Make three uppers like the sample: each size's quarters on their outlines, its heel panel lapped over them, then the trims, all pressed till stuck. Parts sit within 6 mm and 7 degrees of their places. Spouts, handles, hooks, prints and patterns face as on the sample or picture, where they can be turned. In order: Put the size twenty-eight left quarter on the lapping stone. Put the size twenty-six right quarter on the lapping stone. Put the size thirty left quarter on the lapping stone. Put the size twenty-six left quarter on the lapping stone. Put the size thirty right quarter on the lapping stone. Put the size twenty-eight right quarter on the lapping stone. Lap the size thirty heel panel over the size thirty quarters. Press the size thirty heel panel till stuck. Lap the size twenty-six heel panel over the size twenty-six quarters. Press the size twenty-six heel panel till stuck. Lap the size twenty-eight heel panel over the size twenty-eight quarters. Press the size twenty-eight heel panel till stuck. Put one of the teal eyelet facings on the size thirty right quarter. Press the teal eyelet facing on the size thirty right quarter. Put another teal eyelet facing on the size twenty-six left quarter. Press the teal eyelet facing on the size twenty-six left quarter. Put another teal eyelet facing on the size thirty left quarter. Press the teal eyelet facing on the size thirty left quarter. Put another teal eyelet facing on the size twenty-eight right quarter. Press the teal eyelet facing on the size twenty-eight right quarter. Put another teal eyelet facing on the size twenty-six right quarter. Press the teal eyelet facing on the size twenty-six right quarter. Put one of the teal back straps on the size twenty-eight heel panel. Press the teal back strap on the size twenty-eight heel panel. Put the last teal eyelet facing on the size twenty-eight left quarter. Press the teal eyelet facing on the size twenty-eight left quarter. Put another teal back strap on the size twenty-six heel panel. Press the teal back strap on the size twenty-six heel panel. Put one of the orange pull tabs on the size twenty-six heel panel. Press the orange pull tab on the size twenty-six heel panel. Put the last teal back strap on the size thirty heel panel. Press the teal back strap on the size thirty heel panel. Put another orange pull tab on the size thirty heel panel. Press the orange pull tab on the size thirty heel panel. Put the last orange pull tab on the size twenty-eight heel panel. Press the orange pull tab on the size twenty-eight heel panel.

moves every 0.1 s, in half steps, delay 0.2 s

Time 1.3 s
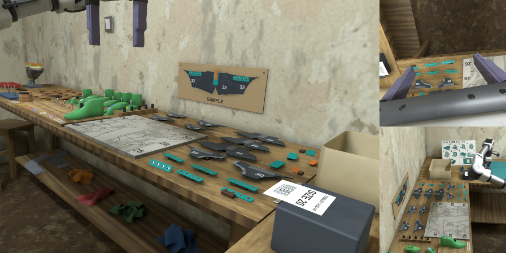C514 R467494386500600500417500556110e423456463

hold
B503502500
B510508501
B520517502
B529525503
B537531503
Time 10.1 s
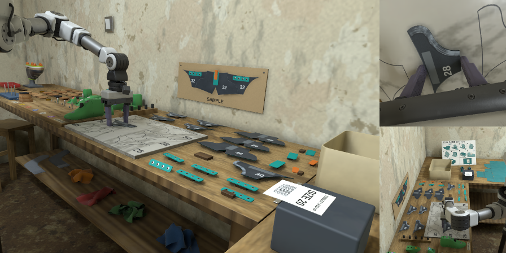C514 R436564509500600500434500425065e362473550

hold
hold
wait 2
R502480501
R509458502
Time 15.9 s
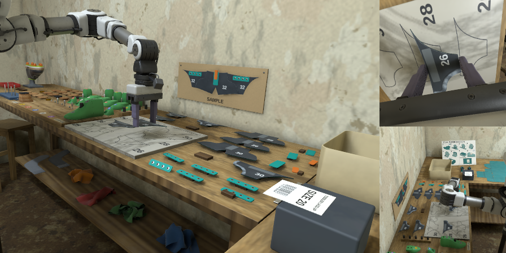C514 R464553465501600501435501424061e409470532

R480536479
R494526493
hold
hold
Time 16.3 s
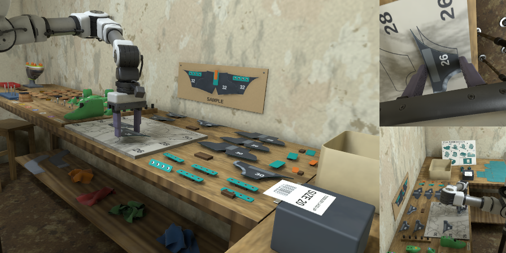C514 R457560456500600500434500424061e412473530

hold
R501510502
R501520502
R500520500
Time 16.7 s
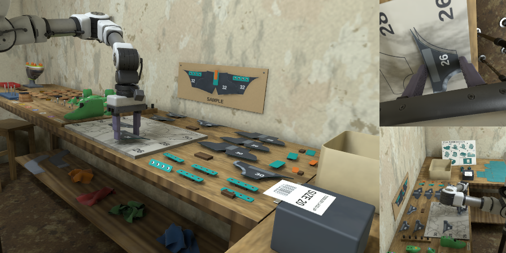C514 R457561456500600500434500425061e412474530

R502514499
R500508500500502500500
R500502500500502500510
R500502500500500500507
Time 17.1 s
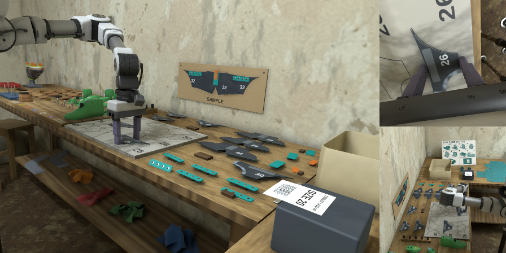C514 R457564456500600500434500425061e413475530

hold
hold
hold
hold
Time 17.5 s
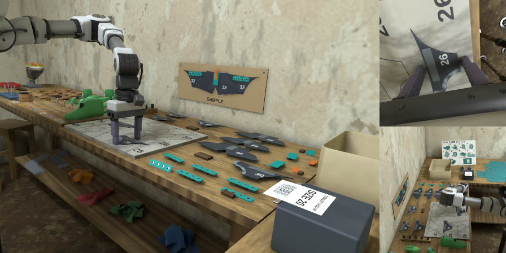C514 R457564456500600500434500425070e413476530

hold
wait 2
R501478504
R501454512
R505444542
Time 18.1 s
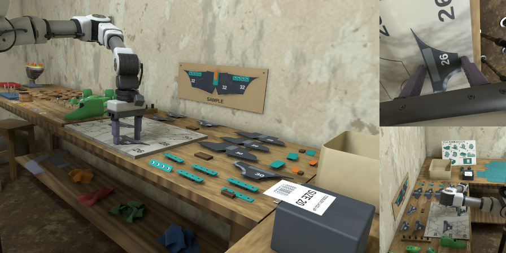C514 R457563456500600500434500425068e412475530

R508450575500500500509
R513470598
R513488606
R514498610
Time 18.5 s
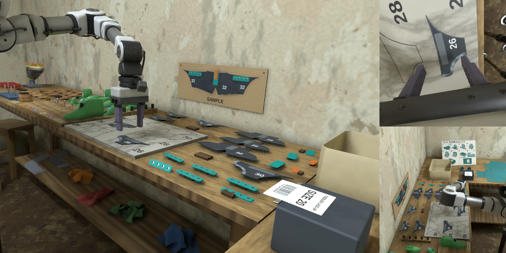C514 R458552468500600500434500425068e401469537

R514500610
R514500612
R514500612
R514500610
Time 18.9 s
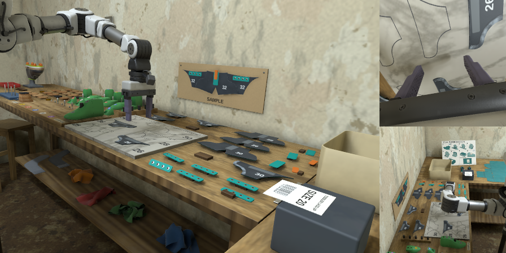C514 R461552488500600499434500425077e391469542

R514500610
R514502610
R514502610
R514500610
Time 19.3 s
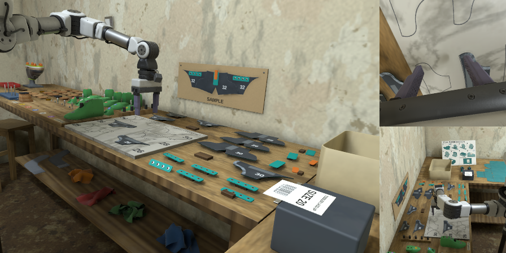C514 R464552516500600499434500425077e381472546

R512500611502500501500
R513506606
R512514596
R508526566
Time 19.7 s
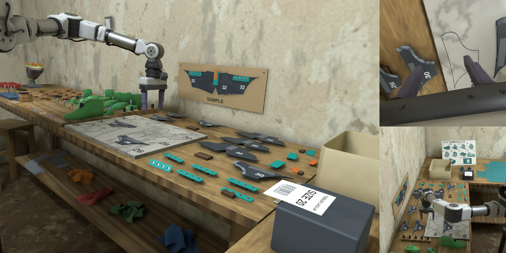C514 R467552540500600500434499425077e379475547

R505532534
R503522510
R501508502
hold
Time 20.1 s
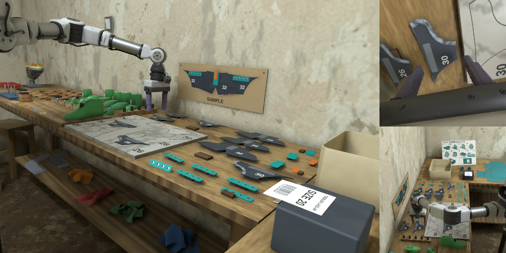C514 R469557552500600500434499425077e380479547

hold
R502520499
R502538499
R502538499
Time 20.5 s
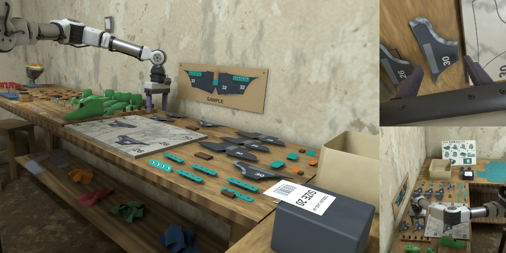C514 R469558552500600500434500425077e381480547

R500524500
R500512500
hold
hold
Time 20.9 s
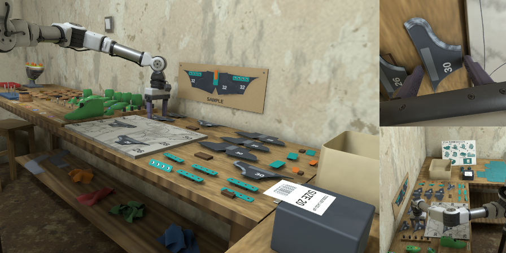C514 R469564552500600500434500425077e381483547

R499500498500500500482
hold
R500500500
hold
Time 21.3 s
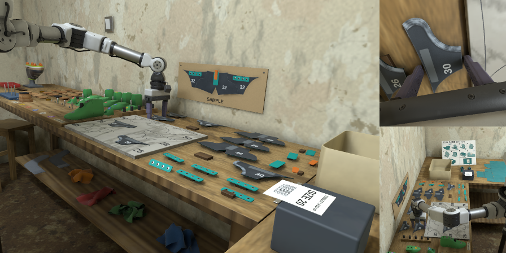C514 R469565552500600500434500425077e381483547

hold
hold
hold
hold
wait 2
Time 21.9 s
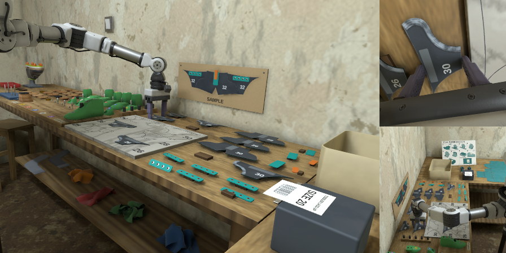C514 R469565552500600500434500425069e382483547

R500480500
R497460497
R482450478
R466452458
R451468441
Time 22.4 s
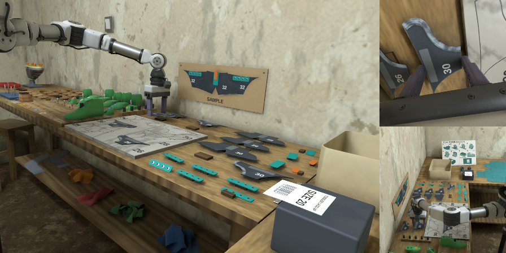C514 R468560551500600500434500425069e381481547

R444488432
R444504432
R450514439
R469526461
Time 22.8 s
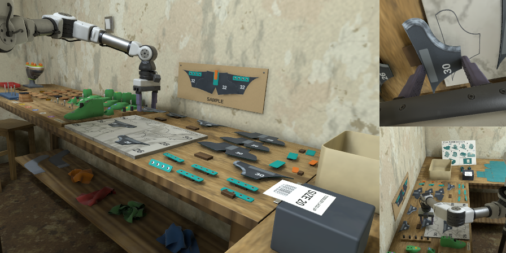C514 R458554538500600501434501425069e372474549

R485530483
R496522495
R499508498499500498500
hold
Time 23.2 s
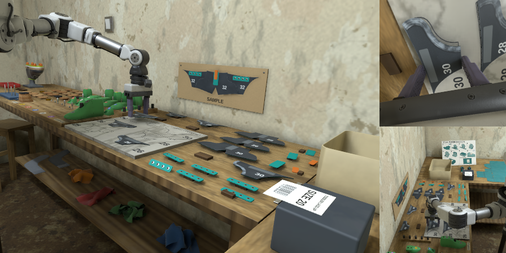C514 R452560531500600500434500425069e367474549

hold
R500510500
R500520500
R500520500
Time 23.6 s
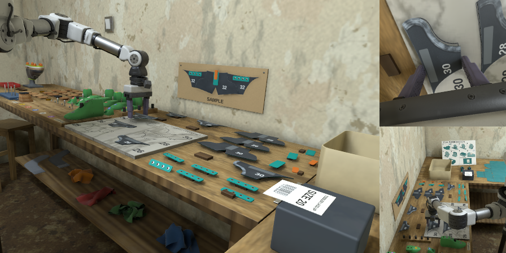C514 R452561531500600500434500425069e367475550

R500514500
R500508500
R500502500500502500510
R500502500500502500507
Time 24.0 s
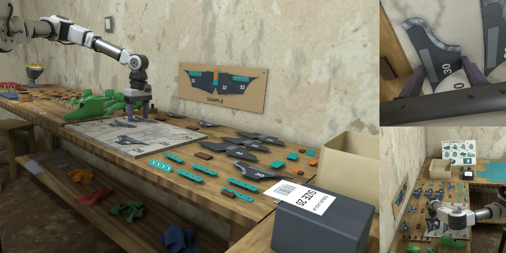C514 R452564531500600500434500425069e367477550

R500502500500500500500
hold
hold
hold
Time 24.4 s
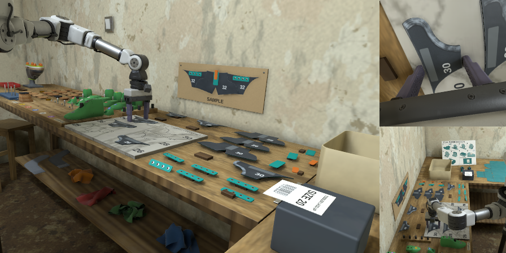C514 R452564531500600500434500425077e367477550

hold
hold
R503478503
R509456510
R530448535500502500500
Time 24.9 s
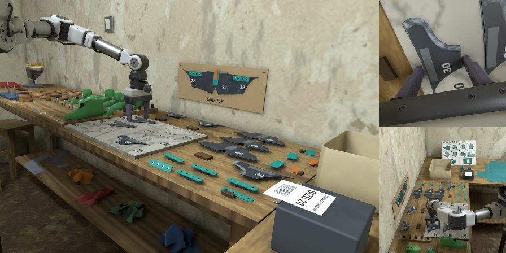C514 R452562531500600500434500425076e367476550

R554458562500504500505
R569476576500506500500
R575492583500506500500
R575498585502506501500
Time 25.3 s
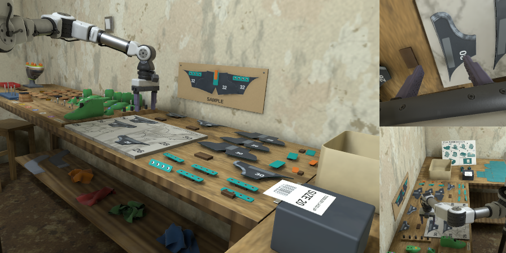C514 R462553542500600499432500427076e373474548

R575500585502506499500
R573504584502506499500
R567508577502504499500
R548520553502504499500
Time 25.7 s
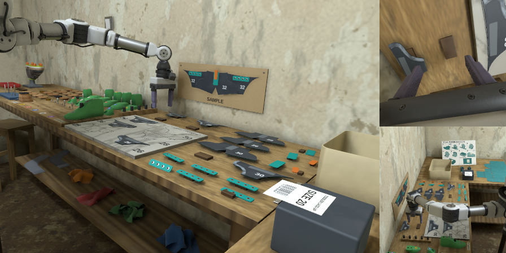C514 R476553558500600499429499430081e385479546

R527528530
R510520514
hold
R500500500
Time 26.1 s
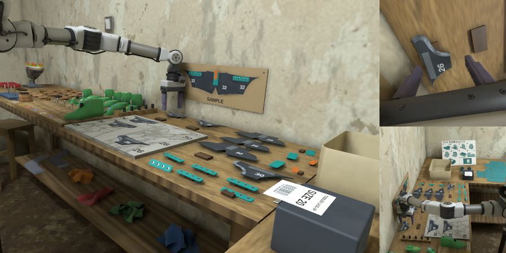C514 R485557568500600499427500431081e400486540

hold
R502502499
R505512505
R508524508
R508532506
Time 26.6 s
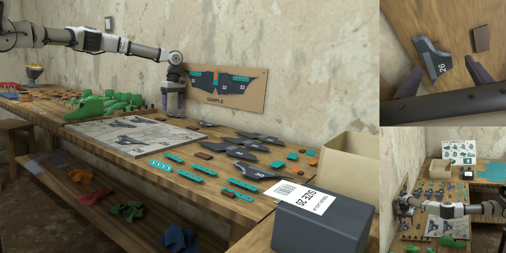C514 R485558568500600500427500431081e401487539

R505530505
R502522501
R502514499
hold
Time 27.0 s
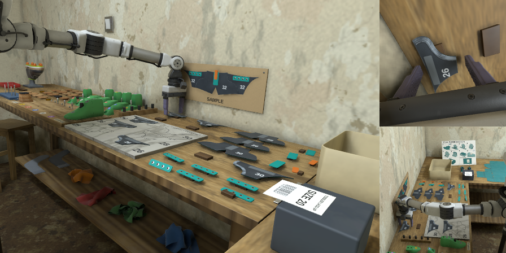C514 R487564570500600500427500431081e403490538

R500502500
R500500500500500500472
hold
R500500500
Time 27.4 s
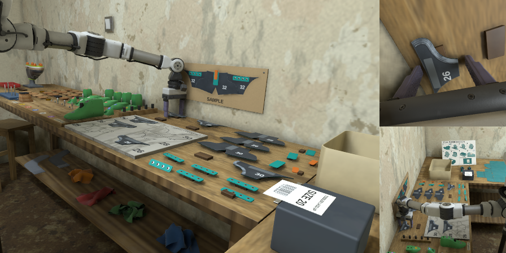C514 R487565570500600500427500431081e403491538

hold
hold
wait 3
R499476498
R494452493
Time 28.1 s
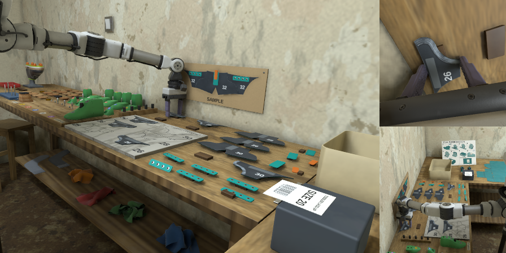C514 R487565570500600500427500431062e403491538

R478438473500498500500
R458444447
R442462427500498500500
R435482416
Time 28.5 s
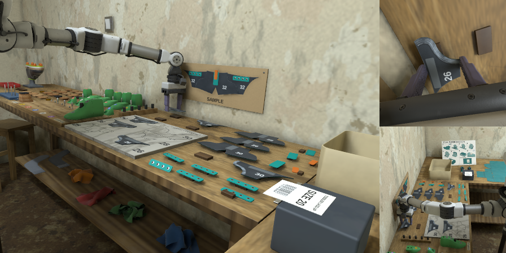C514 R484555566500600500428501431062e395482542

R432496413498496501500
R432500411
R431500409498498501500
R432500411498498501500
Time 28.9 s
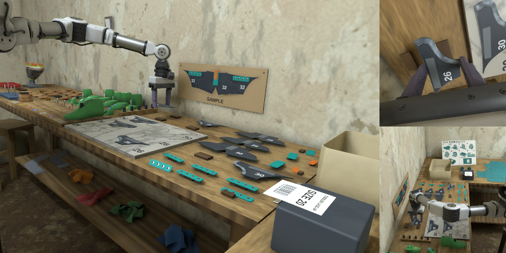C514 R470552548500600501429501429062e379475547

R432500411498496501500
R432500411498496501500
R432500411
R432500411498498501500
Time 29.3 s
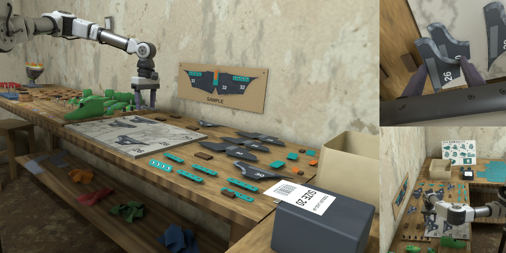C514 R457552531500600501430501428062e370471548

R432500411498496501500
R434500410498496501500
R434500410
R432504413498498501500
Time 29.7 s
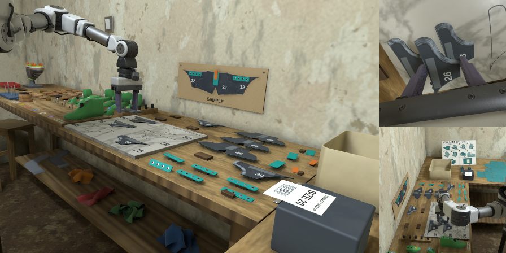C514 R440552510500600501432501426062e362466548

R435514416498496501500
R442524425
R461536450
R483540478
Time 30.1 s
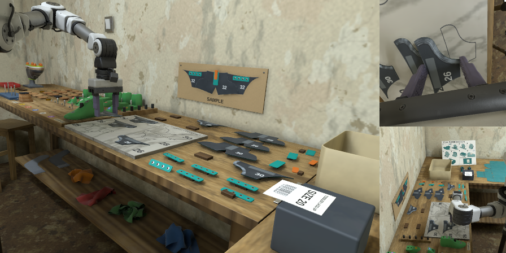C514 R426554492500600500434500425062e362465548

R496526493
hold
hold
R502510499500496500500
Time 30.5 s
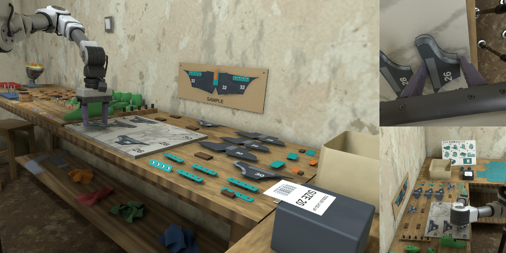C514 R423560487500600500434500425062e365468548

R504520499500492500500
R501520498
R502514499
hold
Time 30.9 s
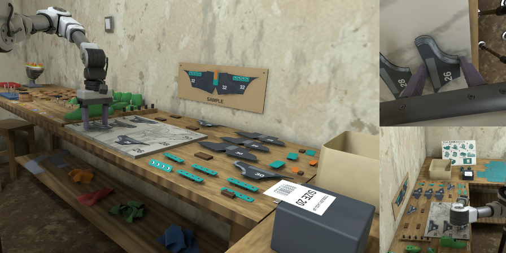C514 R423562487500600500436500423062e366469549

R500502500500500500510
R500502500500500500507
hold
hold
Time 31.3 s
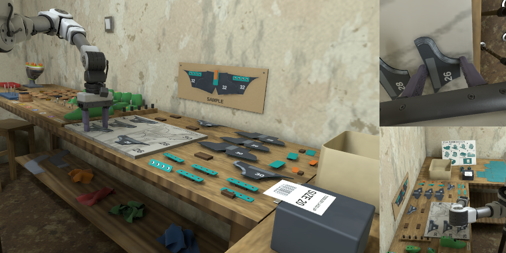C514 R423564486500600500437500423062e367471549

hold
hold
hold
hold
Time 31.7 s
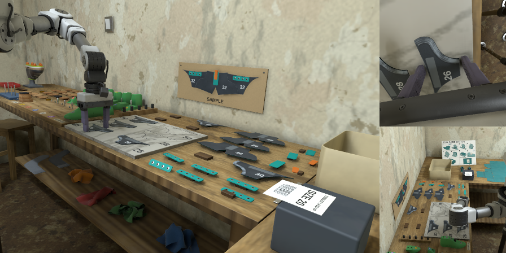C514 R423564486500600500437500423069e367471549

hold
R500488500
R500472500
R500458500
R500452500
R500458500
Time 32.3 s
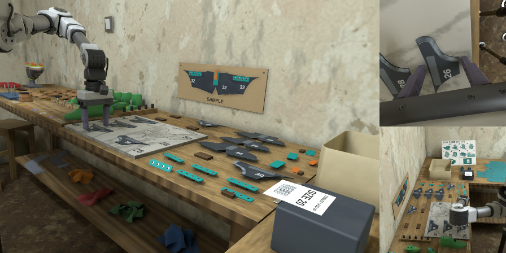C514 R423560486500600500437500423069e365467548

R500470500
R500484500
hold
hold
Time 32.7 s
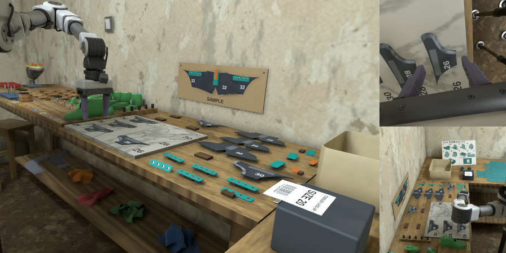C514 R423552486500600500437500423069e363463547

hold
hold
B499497500
B499492500
B499487500
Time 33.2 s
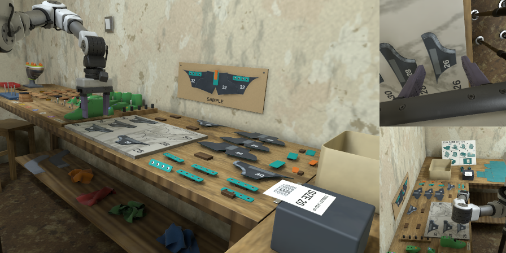C514 R423552486500600500437500423069e363463547

B498484500
B497480499
B497476499
B497473500
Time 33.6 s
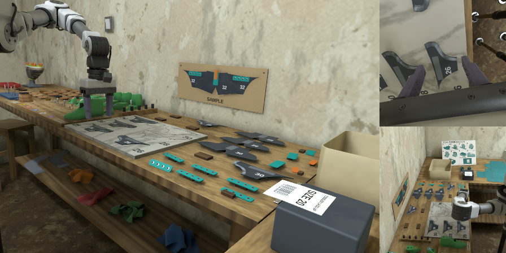C514 R427552483500600500437500423069e366463544

B497470500
B496467499
B496464499
B496461499
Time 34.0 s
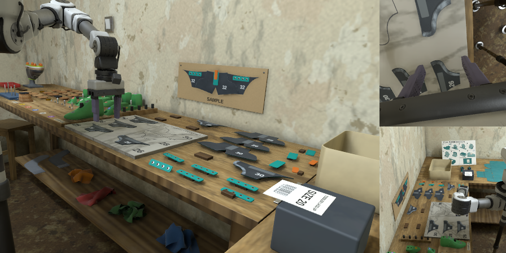C514 R439552474500600500436500423069e379463535

B495460499
B495458499
B495457500
B495456500
